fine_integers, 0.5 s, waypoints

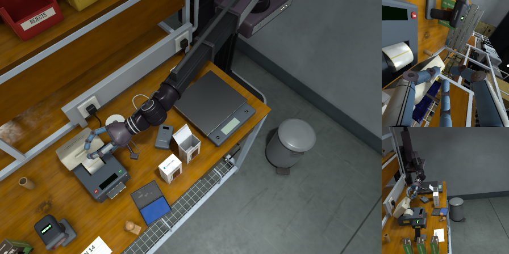R 178 -998 223, -27 -91 -31, -21 -26 94, 25, tips 0 -20 147, 18 10 147, -18 10 147. Camera 650 -1013 1090, -32 33 -89, 70 72 1
17774,-99839,22326,18483,-3907,-1091,2467,0,-2036,14655,1762,1007,14664,-1769,1004,14664

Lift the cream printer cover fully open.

14285,-102006,21036,19081,-3561,356,2491,0,-1992,14652,1730,993,14695,-1734,990,14694
